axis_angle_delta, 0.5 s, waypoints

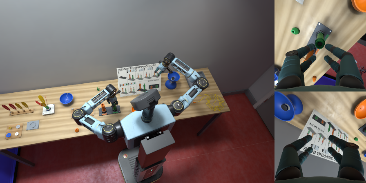R 492 -346 322, 24 10 -97, -39 92 0, 42, tips 19 -29 131, 19 29 131, -19 29 131, -19 -29 131. L 438 119 153, 2 2 -100, -95 -31 -3, 25, tips 19 20 131, 19 -21 131, -19 -19 131, -19 19 131. Base. Camera -336 275 1541, 49 -25 -84, -39 -92 4

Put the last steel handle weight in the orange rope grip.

right position: 0.0 0.0 0.0; rotation: -0.94 0.34 0.04 0.1; gripper: 4.2; index: 0.0 0.0 0.0; middle: 0.0 0.0 0.0; ring: 0.0 0.0 0.0
left position: 1.5 5.2 2.6; rotation: -0.12 0.04 0.99 12.0; gripper: 2.4; thumb: 0.0 0.1 0.0; index: 0.0 0.1 0.0; middle: 0.0 -0.1 0.0; ring: 0.0 0.0 0.0
base: 0.0 0.0 0.0
